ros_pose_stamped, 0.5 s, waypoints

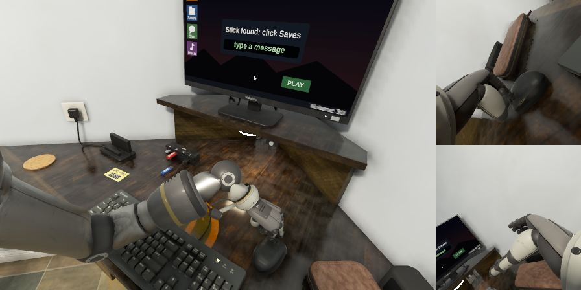R 556 -28 1098, 27 96 -5, 94 -25 21, 81, tips 13 -10 103, 18 89 104, 3 90 105, -11 90 102, -24 88 86. L 642 300 804, 31 7 -95, -65 74 -16, 0, tips 18 -37 68, 14 -41 105, 5 -37 63, -9 -34 56, -19 -32 50. Camera 420 -1 1265, 20 84 -50, 98 -20 6
right_pose: {position: {x: 0.5562, y: -0.0277, z: 1.0983}, orientation: {x: -0.527, y: -0.499, z: -0.589, w: 0.354}}
right_gripper: {position: 0.0806}
right_thumb: {thumb_x: 0.0125, thumb_y: -0.0103, thumb_z: 0.1033}
right_index: {index_x: 0.0178, index_y: 0.0890, index_z: 0.1043}
right_middle: {middle_x: 0.0033, middle_y: 0.0896, middle_z: 0.1053}
right_ring: {ring_x: -0.0106, ring_y: 0.0899, ring_z: 0.1022}
right_little: {little_x: -0.0237, little_y: 0.0878, little_z: 0.0858}
left_pose: {position: {x: 0.6416, y: 0.3002, z: 0.8045}, orientation: {x: -0.358, y: 0.919, z: -0.025, w: 0.160}}
left_gripper: {position: 0.0000}
left_thumb: {thumb_x: 0.0180, thumb_y: -0.0373, thumb_z: 0.0675}
left_index: {index_x: 0.0144, index_y: -0.0408, index_z: 0.1048}
left_middle: {middle_x: 0.0048, middle_y: -0.0367, middle_z: 0.0630}
left_ring: {ring_x: -0.0086, ring_y: -0.0341, ring_z: 0.0557}
left_little: {little_x: -0.0187, little_y: -0.0323, little_z: 0.0501}

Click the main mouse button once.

right_pose: {position: {x: 0.5558, y: -0.0278, z: 1.0988}, orientation: {x: -0.527, y: -0.499, z: -0.589, w: 0.354}}
left_pose: {position: {x: 0.6419, y: 0.3003, z: 0.7952}, orientation: {x: -0.358, y: 0.919, z: -0.025, w: 0.162}}
left_thumb: {thumb_x: 0.0179, thumb_y: -0.0372, thumb_z: 0.0676}
left_index: {index_x: 0.0143, index_y: -0.0402, index_z: 0.1049}
left_middle: {middle_x: 0.0048, middle_y: -0.0365, middle_z: 0.0631}
left_ring: {ring_x: -0.0086, ring_y: -0.0342, ring_z: 0.0555}
left_little: {little_x: -0.0187, little_y: -0.0322, little_z: 0.0504}
